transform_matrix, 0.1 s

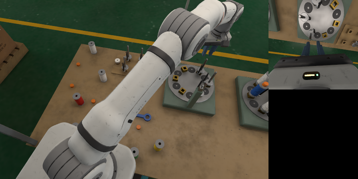R 726 -284 1004, 0 0 -100, -39 92 0, 23. Base. Camera 71 -148 1605, 47 19 -86, 36 -93 -1
matrix: -0.922 -0.387 0.002 0.726 -0.387 0.922 0.002 -0.284 -0.002 0.001 -1.000 1.004; gripper: 0.023
base: 0.000 0.000 0.000

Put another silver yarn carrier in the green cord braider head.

matrix: -0.922 -0.387 -0.001 0.725 -0.387 0.922 0.002 -0.237 0.000 0.003 -1.000 1.006
